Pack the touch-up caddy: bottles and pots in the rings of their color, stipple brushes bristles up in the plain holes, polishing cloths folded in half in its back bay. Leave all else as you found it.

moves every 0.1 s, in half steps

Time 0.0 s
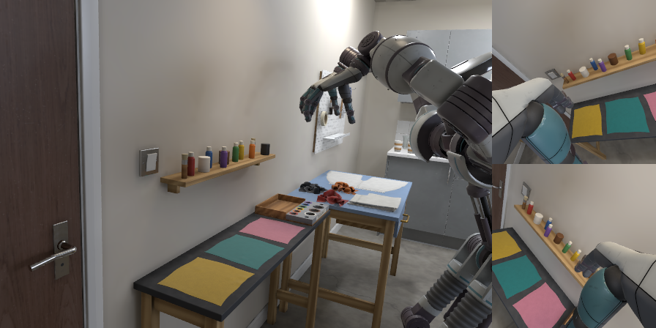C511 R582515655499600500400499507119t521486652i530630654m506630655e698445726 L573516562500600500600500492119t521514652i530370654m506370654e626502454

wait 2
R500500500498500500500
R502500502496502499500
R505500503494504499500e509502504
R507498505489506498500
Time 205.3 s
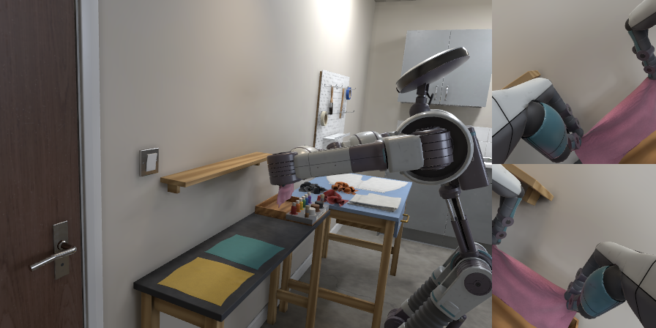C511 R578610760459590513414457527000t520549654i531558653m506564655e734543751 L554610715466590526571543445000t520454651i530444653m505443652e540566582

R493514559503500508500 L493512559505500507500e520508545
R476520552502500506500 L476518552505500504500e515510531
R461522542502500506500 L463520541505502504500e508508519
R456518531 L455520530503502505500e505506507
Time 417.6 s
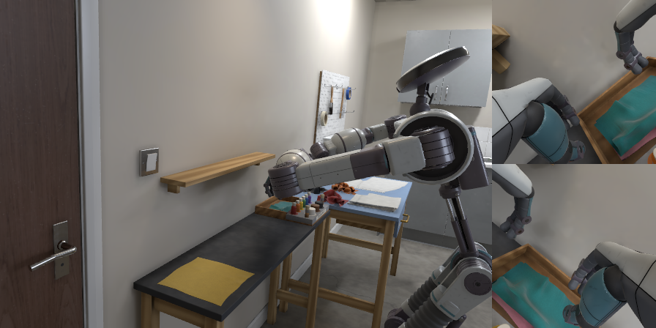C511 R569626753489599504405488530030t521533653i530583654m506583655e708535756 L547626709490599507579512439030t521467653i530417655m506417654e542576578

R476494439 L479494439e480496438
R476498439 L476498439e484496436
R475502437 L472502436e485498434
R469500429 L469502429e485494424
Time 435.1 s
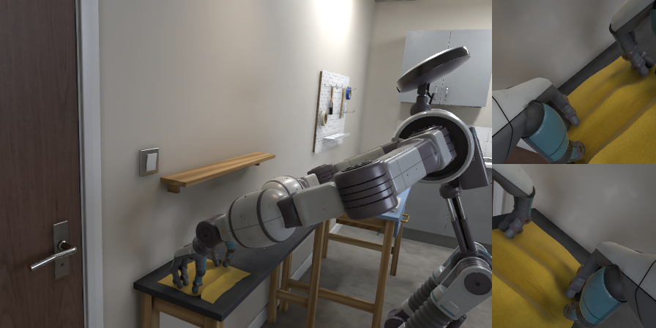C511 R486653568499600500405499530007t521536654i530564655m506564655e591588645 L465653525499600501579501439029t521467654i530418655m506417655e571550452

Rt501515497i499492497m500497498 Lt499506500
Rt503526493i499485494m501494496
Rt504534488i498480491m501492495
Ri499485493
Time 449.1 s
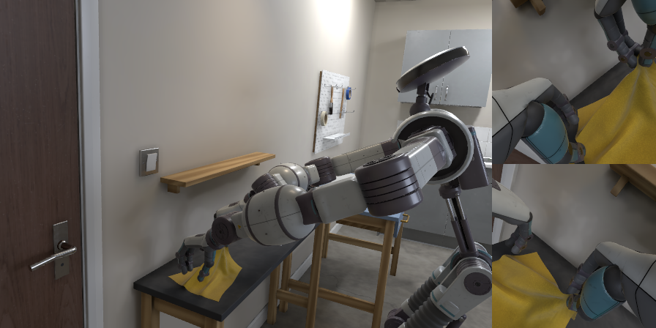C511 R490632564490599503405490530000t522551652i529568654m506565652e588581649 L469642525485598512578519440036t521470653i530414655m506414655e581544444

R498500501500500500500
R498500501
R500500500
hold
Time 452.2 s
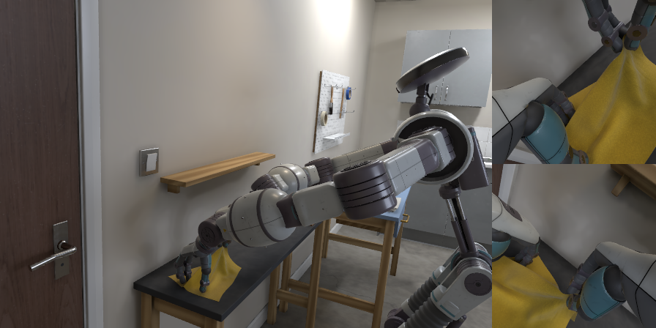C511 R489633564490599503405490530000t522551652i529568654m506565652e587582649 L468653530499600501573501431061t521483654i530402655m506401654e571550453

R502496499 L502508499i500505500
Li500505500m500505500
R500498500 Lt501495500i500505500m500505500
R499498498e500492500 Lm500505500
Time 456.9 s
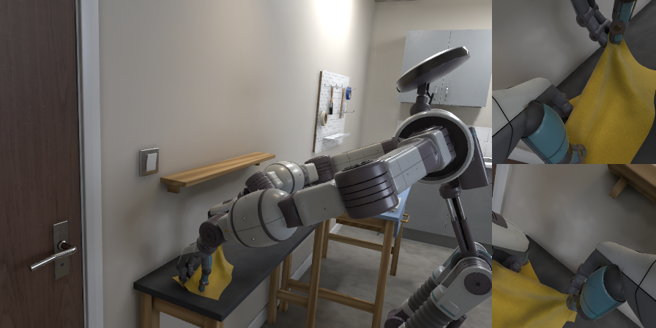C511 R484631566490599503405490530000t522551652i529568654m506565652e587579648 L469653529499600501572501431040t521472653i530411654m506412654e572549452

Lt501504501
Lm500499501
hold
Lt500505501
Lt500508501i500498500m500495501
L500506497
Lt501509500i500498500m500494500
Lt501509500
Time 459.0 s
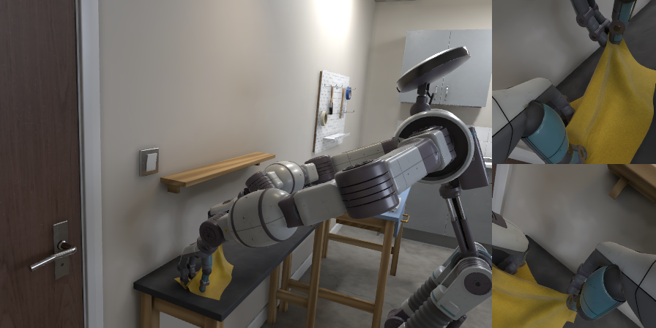C511 R484631566490599503405489530000t522551652i529568654m506565652e587579648 L470653529500600501573501431034t521474654i530421655m506418654e572549452

Li500506500m500505500
Li500506500
Li500506500m500505500
Li500506499m500505500
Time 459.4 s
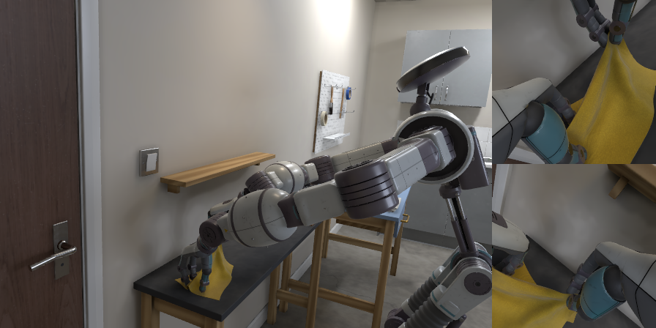C511 R484631566490599503405490530000t522551652i529568654m506565652e587579648 L469653529500600501573501431029t521475654i530427655m506423654e572549452

Li500507499
Lm500505500
Li500505500m500504500
Li500504500m500505500
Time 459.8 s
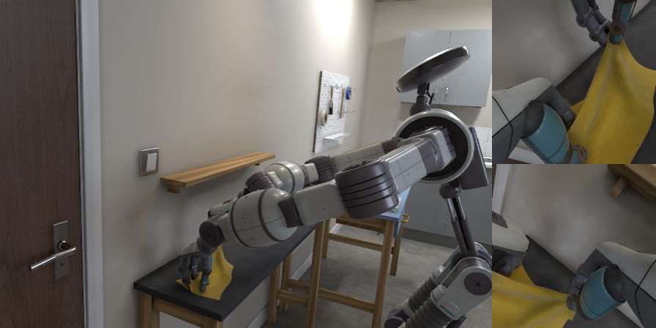C511 R484631566490599503405490530000t522551652i529568654m506565652e587579648 L470653529500600501573501431023t521475654i530434654m506429654e572549452

Li500505500m500505500
Li500505499m500505500
Lm500505500
Lm500505500
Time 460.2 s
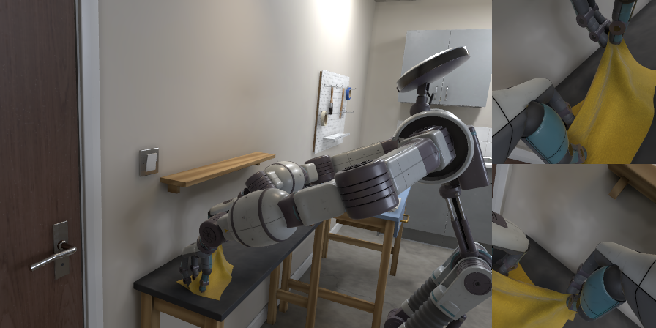C511 R484631566490599503405490530000t522551652i529568654m506565652e587579648 L470653529500600501573501431017t521475654i530439654m506435654e572549452

Lt500492499i500499500m500499500
Lt501480497i499506498m500502498
Lt502469493i499513495m500506497
Lt503465490i499518492m501509496
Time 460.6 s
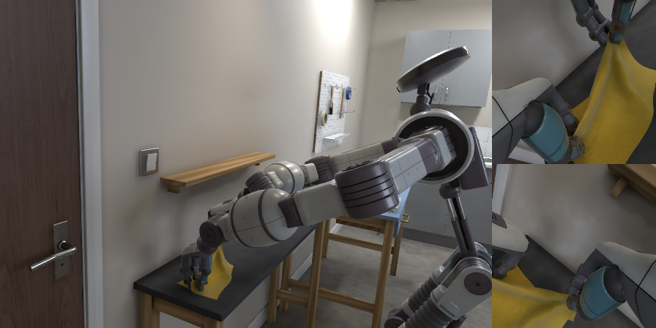C511 R484631566490599503405490530000t522551652i529568654m506565652e587579648 L470653529500600501573501431001t522463652i529443653m506439653e572549452

Lt503473491i499516493m501508497
Lt503472491m501507497
Lm500507497
Lt503471490m500507497
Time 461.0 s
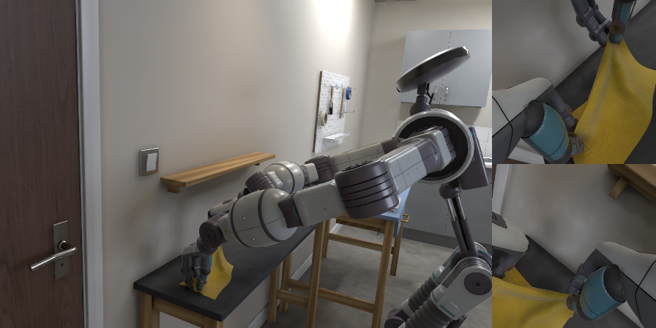C511 R484631566490599503405490530000t522551652i529568654m506565652e587579648 L469653529499600501573501431000t522462653i530443653m507443652e572549452

Lt503470490
L500506500
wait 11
R500498500 L500504500
R501496502 L498500501501500502500
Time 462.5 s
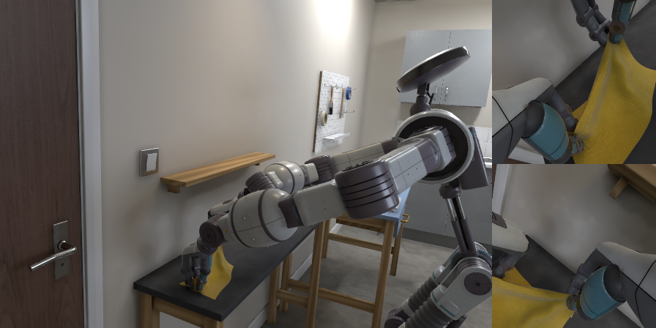C511 R484631566490599503405490530000t522551652i529568654m506565652e587579648 L470653529499600501573501431000t522461653i530442653m506444652e572549452

R502494503 L498492501
R503490505501500502500 L497484500502498503500t503470489
R505488507 L497474500502498503500
R506486505500500503500e499492516 L497470500502498503500
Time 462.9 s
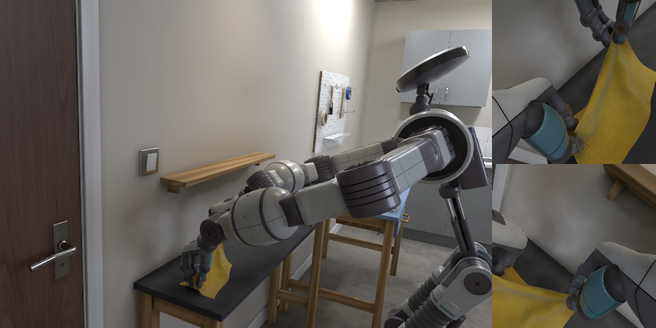C511 R484629567489599504405489530000t522551652i529568654m506565652e587579650 L469650529498600502573503432000t522461653i530442653m506444652e573548451

R507488507500500503500 L496464498503498505500
R509490509501500504500 L496462498505498504500
R509492509 L496458498505498504500
R509494509501498502500 L496456501503498505500
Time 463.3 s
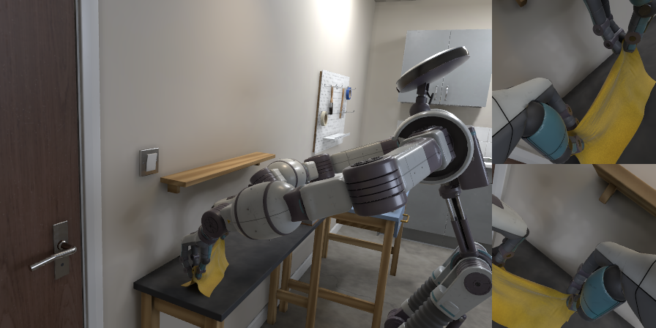C511 R486627569487599504406486530000t522551652i529568654m506565652e587578653 L468642529495600505574507433000t522461653i530442653m506444652e576546448

R509494509501498502500 L496454501503498505500
R509494509502500503500 L496454501503498505500
R507492507501500504500 L497452502506496505500
R506492505 L497452502506496505500
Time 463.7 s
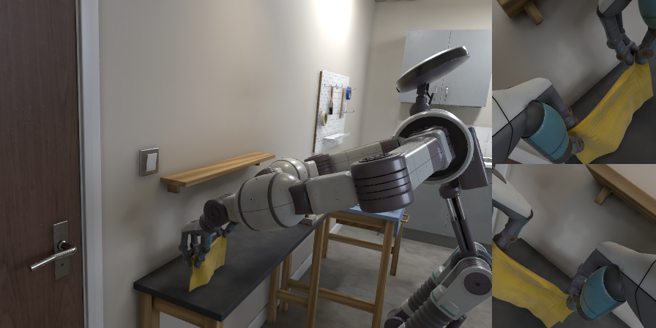C511 R488625570484599505406484529000t522551652i529568654m506565652e587578656 L467632529491599508575512435000t522461653i530442653m506444652e578543446

R506490505501500502500 L498454504503498505500
R507484503502500503500 L497454507503498505500
R505478504 L499458506503498505500
R505474504501500502500 L500460503503498505500
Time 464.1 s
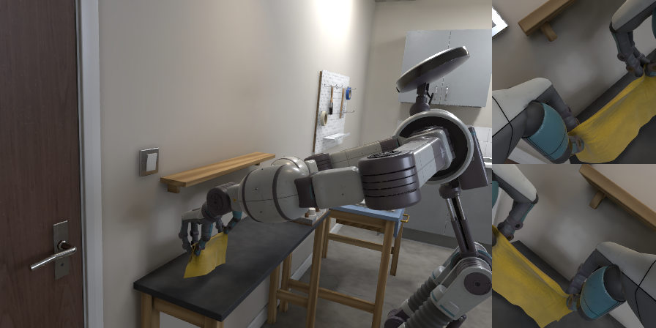C511 R489622571482598506406482529000t522551652i529568654m506565652e588578658 L467623530487599510576516437000t522461653i530442653m506445652e581541444

R505468504501498502500e495480513 L498464504505498504500
R506470501e492464516 L498466504504498502500
R504474502501500502500e489458515 L499472506502498503500
R502478503e491464511 L498476504
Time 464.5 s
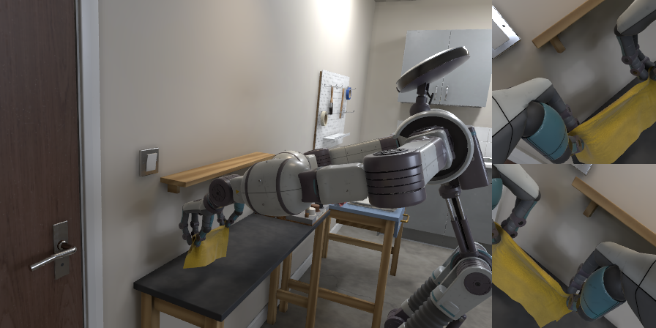C511 R490616572481598506406480528000t522551652i529568654m506565652e586571660 L466615531484598512576520438000t522461653i530442653m506445652e583540442

R502486503501500502500e496478508 L501488502
R500488500 L500490500
R500494500
hold
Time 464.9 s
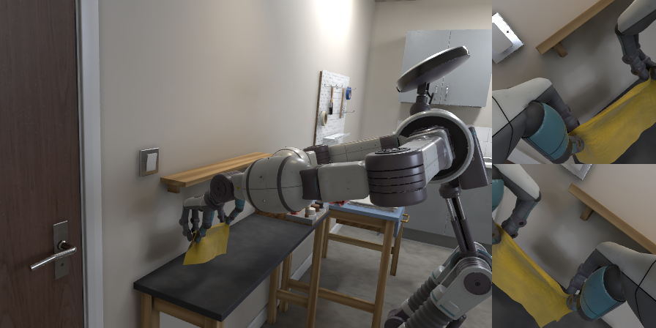C511 R490613572480598506406479528000t522551652i529568654m506565652e585568661 L466613532484598512576520439000t522461653i530442653m506445652e583539442

L500500500501500502500
hold
hold
hold
hold
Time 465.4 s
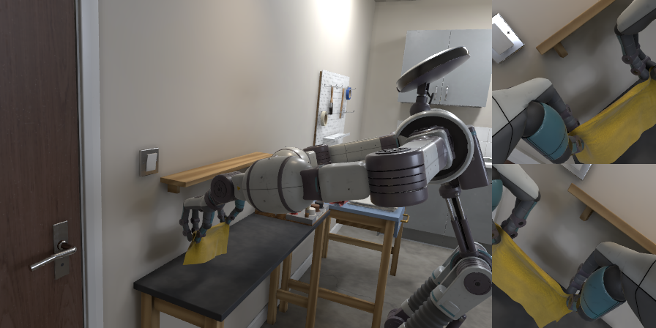C511 R490613572480598506406479528000t522551652i529568654m506565652e585568661 L466613532483598513576521439000t522461653i530442653m506445652e584539442

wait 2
R502500506 L502500506
R506500513 L506500513
R511498522 L511498522
R514498530500500503500 L514498530501500502500
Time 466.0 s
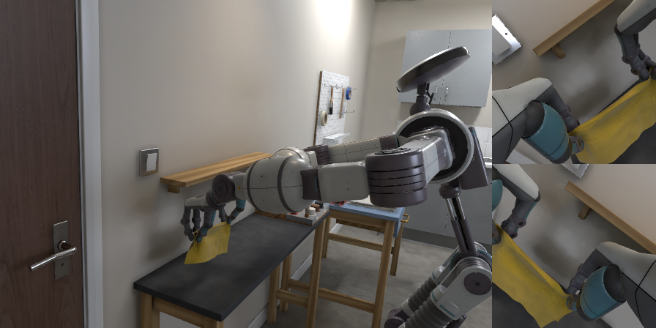C511 R491613574480598506406479528000t522551652i529568654m506565652e586569664 L467613534483598513576521439000t522461653i530442653m506445652e583539442

R518496539e511500543 L517498537
R523498545e513498550 L520498542503498500500
R524496551501502502500e515498556 L523496553504498502500
R527498559502502503500e521502561 L527498559502500503500
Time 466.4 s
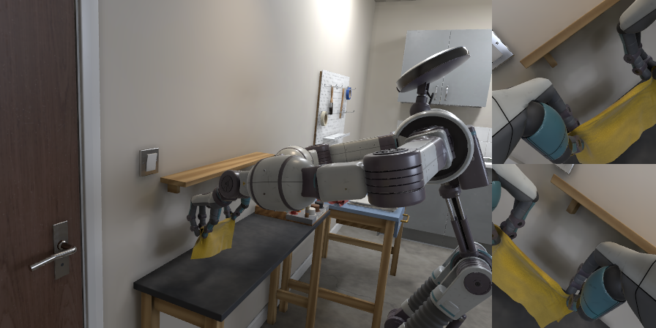C511 R495612583478597507407477528000t522551652i529568654m506565652e589569674 L471613543482597515577523440000t522461653i530442653m506445652e582540443

R532496568502500503500e527502569 L532498568502500503500
R535494576502500503500e533500577 L535496573502500503500
R539496583e538500584 L541500581502500503500
R541496589501500504500e543500587 L543498587502500503500
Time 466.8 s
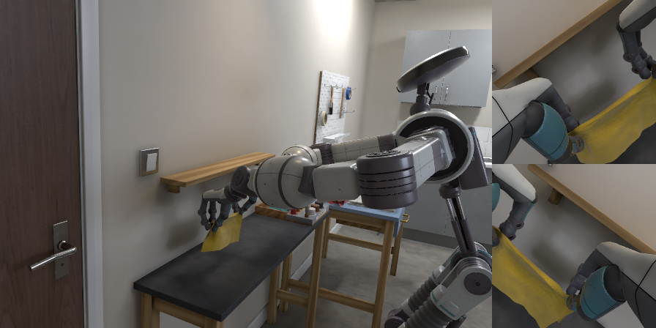C511 R503612598475597508408474528000t522551652i529568654m506565652e595569689 L479613557480597516576526440000t522461653i530442653m506445652e579542445

R542494593e549496590 L542496593503500505500
R543498592502502503500e554498587 L543498592503500505500
R543496592502502503500e558496581 L543498592
R542498590502500503500e562496581 L544500589502500503500
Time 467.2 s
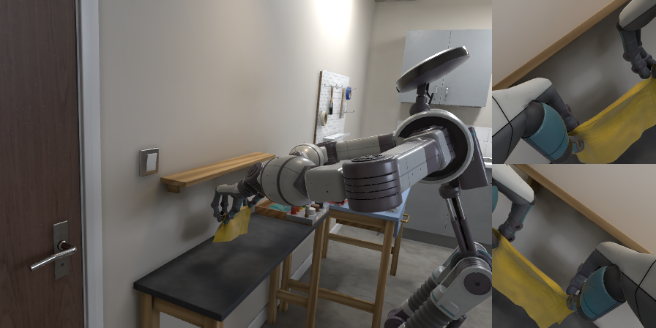C511 R511610617471595509409470528000t522550652i529568654m506565652e607569707 L488612576477596518575529441000t522461653i530442653m506445652e573546451

R543498592502500503500e565494581 L543500592503500505500e459522539
R543500592501502504500e569492579 L543500592e459524542
R543498592e573492575 L543498592502500503500e456528546
R542498593501500502500e578490572 L545498591502500503500e457532550
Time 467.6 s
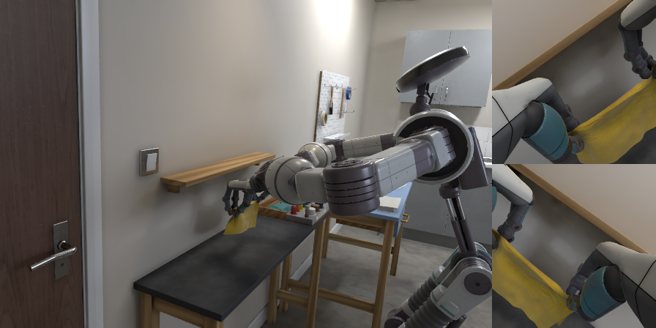C511 R520610636468594510410467528000t522550652i529568654m506565652e621568723 L497611595474595520575532442000t522461653i530442653m506445652e564551459

R543500592502500503500e582490570 L545500591503500505500e456534556
R543498592e584488566 L543500592503500505500e455536561
R543498592501502504500e589488562 L542500590502500503500e456538566
R542498593501502504500e592486557 L543498592502500503500e457538570
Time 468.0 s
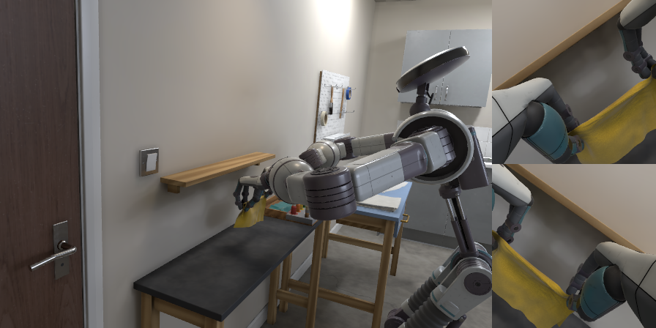C511 R530609655466593511411464528000t522550652i529568654m506565652e639565737 L506611614472593522574536443000t522461653i530442653m506445652e555558472

R542500590501500504500e596486555 L543500592503500505500e459538576
R541498591502500506500e598484551 L543500592503500505500e459540581
R543498592502500506500e601482546 L541498591503500505500e462540584
R542496593502500506500e602480540 L542496593503500505500e465538589
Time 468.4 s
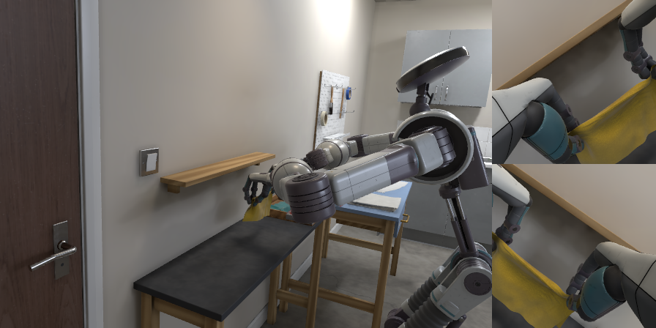C511 R538609674462592512413460528000t522550652i529568654m506565652e660562747 L515611633469592524573539444000t522461653i530442653m506445652e547566488

R542496593501500504500e603480535 L541496591503500505500e469536591
R541498591501500504500e604480529 L542496593503500505500e474536595
R541496591502500506500e603480525 L539496593505500507500e478536597
R539496593502500506500e603478520 L539496593505500507500e482534599
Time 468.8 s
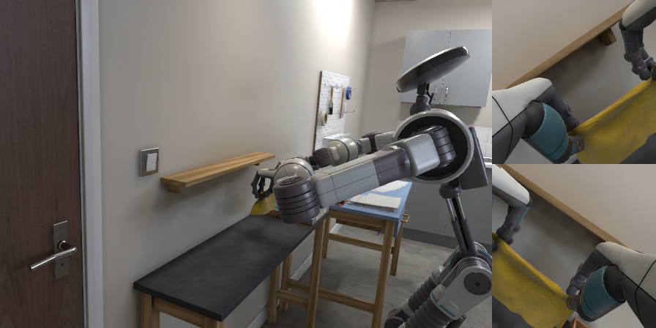C511 R547608693459590513414456527000t522550652i529568654m506565652e681558753 L523610652466590527571544445000t522461653i530442653m506445652e541573508

R540498594502500506500e601478514 L541500591503500505500e485534599
R540496594502500506500e599474511 L542498593503500505500e489528601
R542500593502500506500e595476506 L542500593503500505500e493528603
R541500591501500504500e590476502 L541498591503500505500e497524603
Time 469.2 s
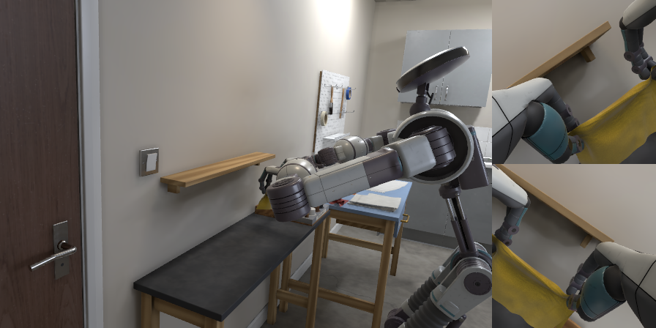C511 R555607712455588515416453527000t522550652i529567654m506565652e701553755 L532610672463588529570547446000t522461653i530442653m506445652e539580529

R539500593501500504500e586476497 L541498591503500505500e502522602
R540498594501500504500e581476494 L539498593e507518603
R541500591501500504500e574478494 L539502590502500503500e510518601
R537500587501500504500e566478492 L538502588502500503500e513514594
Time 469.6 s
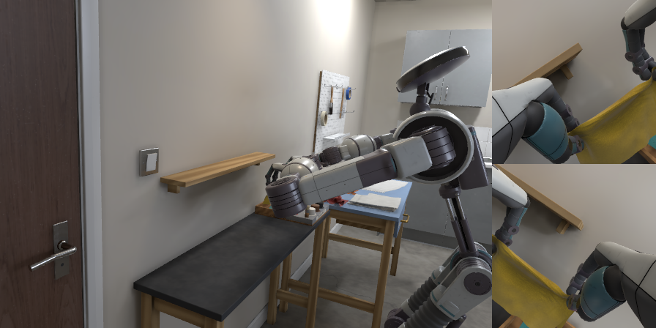C511 R564607731452587515417450526000t522550652i529567654m506565652e718548754 L540609691461587530569550447000t522461653i530442653m506445652e540584550

R535502583 L535502583503500505500e517512589
R531500581501502504500 L532496580e518508583
R530502577 L530502577502500503500e520508579
R527502576501500504500 L528502573502500503500e521508574
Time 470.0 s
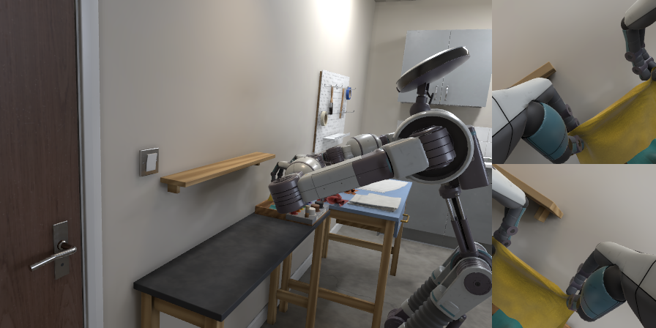C511 R571608748450585516419448526000t522550652i529567654m506565652e729544752 L547610707459585531568552448000t522461653i530442653m506445652e544586568

R523500570 L523500570503500505500e520504567
R518506563501500504500 L517504562e519504558
R505508558502500506500 L505506558503502505500e518502549
R493514556503500505500 L494512553505502504500e516504540
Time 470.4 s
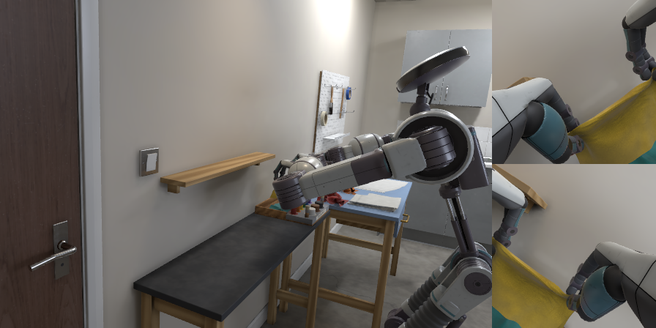C511 R575608762447583516420445525000t522550652i529567654m506565652e733543751 L551610721456584533566555449000t522461653i530442653m506445652e549586581

R480514548502500506500 L482516547506500505500e515504531
R475518540502502506500 L475518540505500507500e512504523
R472518530502502506500 L471518528503500505500e506504513
R472516520503500505500 L471518521e505504507
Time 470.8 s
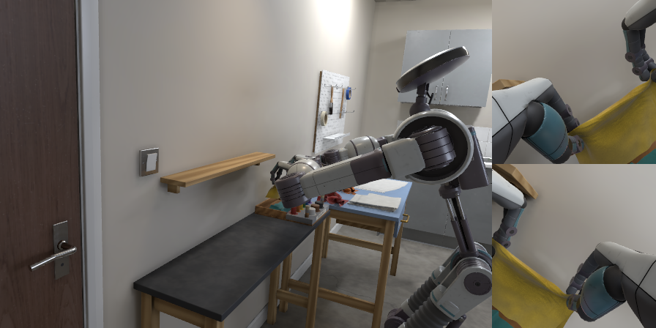C511 R570612771444581518423442525000t522550652i529567654m506565652e729547752 L547613730453581535564558450000t522461653i530442653m506445652e551587587

R473512517503500505500 L472516515504500502500e504502502
R475512513 L475514513503500505500
R478514513 L478514511
R481514511500500503500 L480514510501502502500
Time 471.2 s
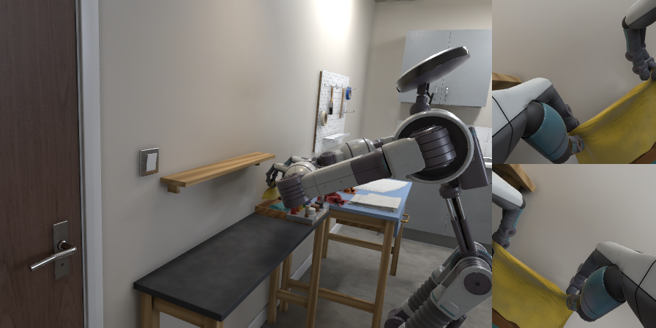C511 R565614774443580519424440524000t522550652i529567654m506565652e724550752 L541617733452580536563560452000t522461653i530442653m506445652e552588588

R484510509 L484510509503502500500
R487506506 L487508506
R491504504501500502500 L493504505501500502500
L497502502
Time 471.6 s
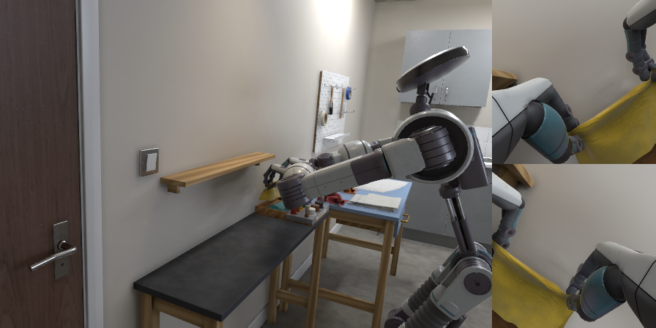C511 R562616775442579519425439524000t522550652i529567654m506565652e721553753 L538618735451579538563561452000t522461653i530442653m506445652e553588588

hold
R500498500
hold
hold
